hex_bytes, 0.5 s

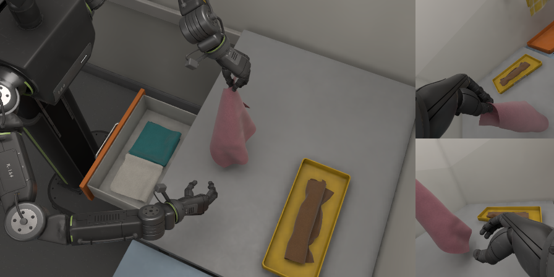R -23 1153 464, 17 53 83, 98 0 -20, 30, tips 13 18 105, 20 60 105, 6 61 105, -8 34 56, -18 33 50. L 62 927 644, 0 100 0, -94 0 33, 0, tips 12 -32 106, 20 -41 105, 5 -42 107, -8 -36 47, -18 -35 43. Base. Camera 2172, -1 88 47, 100 1 0

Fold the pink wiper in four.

8047F87FE7FA7FE7F69F78008008008008008008008008008008008008008008008018057FE80B801800FFA8008008008008008008008008008008008008008008007FB800800
